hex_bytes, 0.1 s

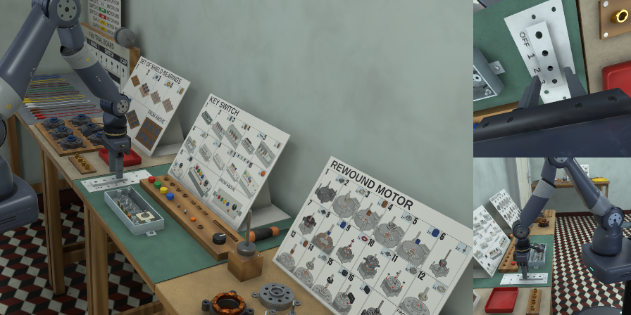R -327 711 1525, 0 100 -1, -55 1 84, 44. Base. Camera 747, 3 38 92, 100 -8 0

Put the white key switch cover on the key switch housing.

8008008008008008009A7800800800
